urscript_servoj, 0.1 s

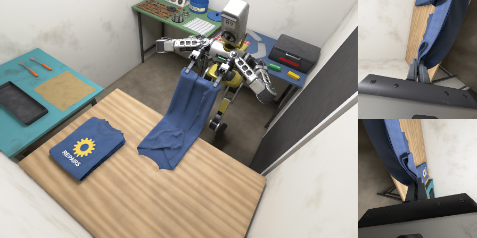R joints 96 33 -64 139 49 -115 -4, 410 -105 1090, 89 -1 -45, 45 0 89, 4. L joints 98 29 -67 138 49 -115 -1, 410 86 1090, 89 0 -45, -45 0 -89, 5. Torso joints 316. Base. Camera 1236 308 1841, -53 -28 -80, -55 83 8
servoj([1.6720, 0.5726, -1.1234, 2.4336, 0.8555, -2.0126, -0.0664]) # right
rq_move(245) # right
servoj([1.7053, 0.5102, -1.1691, 2.4016, 0.8497, -2.0127, -0.0250]) # left
rq_move(243) # left
set_torso([0.316])
set_base([0.000, 0.000, 0.0000])

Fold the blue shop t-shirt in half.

servoj([1.6720, 0.5717, -1.1253, 2.4311, 0.8520, -2.0110, -0.0677]) # right
rq_move(255) # right
servoj([1.7030, 0.5122, -1.1698, 2.3995, 0.8479, -2.0088, -0.0269]) # left
rq_move(239) # left
set_base([0.043, 0.000, 0.0000])
